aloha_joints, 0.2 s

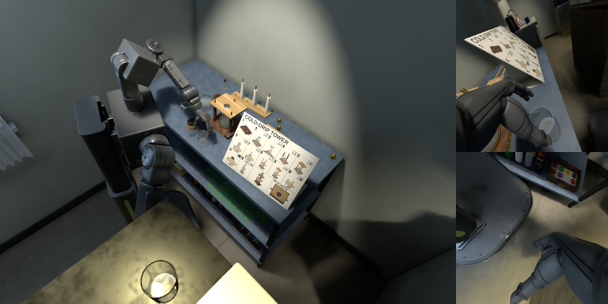R joints -33 28 -31 56 29 -15 16, -49 -299 439, -62 8 -78, 78 0 -62, 81, tips 13 -10 103, 18 89 104, 3 90 105, -11 90 102, -24 88 86. L joints 96 64 -123 135 65 -29 33, 351 117 891, -19 -17 -97, -65 76 0, 75, tips 13 4 105, 20 -83 106, 5 -83 106, -9 -34 56, -18 -33 50. Torso joints 712. Base. Camera 25 -834 1952, 29 56 -78, 91 -41 4
[1.677, 1.123, -2.148, 2.351, 1.139, -0.514, 0.572, 0.92, 0.013, 0.004, 0.105, 0.020, -0.083, 0.106, 0.005, -0.083, 0.106, -0.009, -0.034, 0.056, -0.018, -0.033, 0.050, -0.577, 0.490, -0.539, 0.985, 0.507, -0.255, 0.273, 1.00, 0.013, -0.010, 0.103, 0.018, 0.089, 0.104, 0.003, 0.090, 0.105, -0.011, 0.090, 0.102, -0.024, 0.088, 0.086, 0.712, 0.000, 0.000, 0.000]

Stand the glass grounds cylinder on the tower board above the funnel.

[1.623, 1.108, -2.152, 2.316, 1.082, -0.484, 0.585, 0.92, 0.012, 0.004, 0.104, 0.020, -0.083, 0.106, 0.005, -0.083, 0.105, -0.009, -0.034, 0.056, -0.018, -0.033, 0.049, -0.577, 0.490, -0.539, 0.986, 0.507, -0.255, 0.274, 1.00, 0.013, -0.010, 0.103, 0.018, 0.089, 0.104, 0.003, 0.090, 0.105, -0.011, 0.090, 0.102, -0.024, 0.088, 0.086, 0.712, 0.000, 0.000, 0.000]
